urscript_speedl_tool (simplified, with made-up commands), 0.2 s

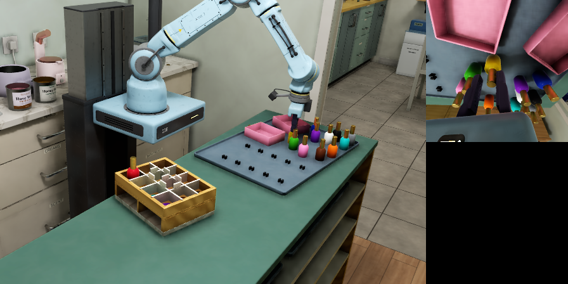R 320 575 1464, 0 100 0, 29 0 96, 26. Base. Camera 1524, 3 41 91, 100 -7 0

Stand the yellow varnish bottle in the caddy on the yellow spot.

speedl(in_tool([0.000, 0.001, 0.002, 0.00, 0.00, 0.00]), a=5)
rq_move(255)
set_base([0.000, 0.000, 0.00])
